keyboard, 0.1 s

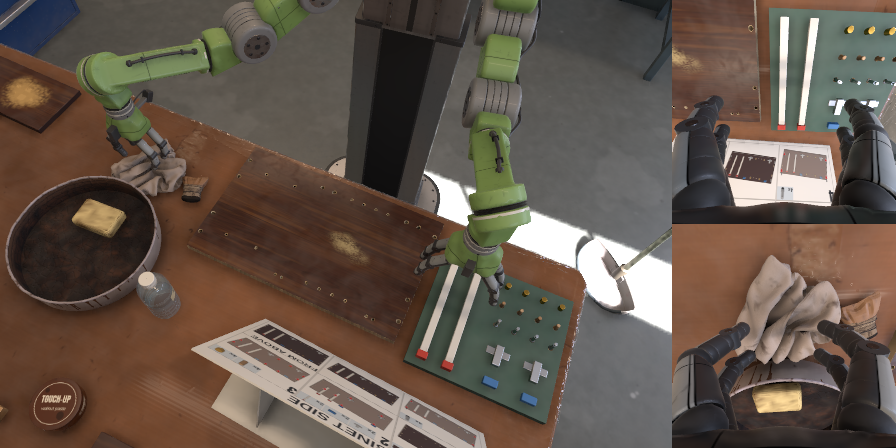R -438 984 751, 1 100 0, 90 -1 -43, 73, tips 18 -45 147, 18 45 147, -18 44 147, -18 -43 147. L 258 877 387, 0 100 0, 91 0 -41, 126, tips 18 74 147, 18 -74 147, -18 -74 147, -18 74 147. Base. Camera 1064, 2 87 50, 100 -3 0

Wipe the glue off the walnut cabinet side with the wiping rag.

R> f13 x1 thumb 0 -4 0 index 0 6 0 middle 0 7 0 ring 0 -8 0
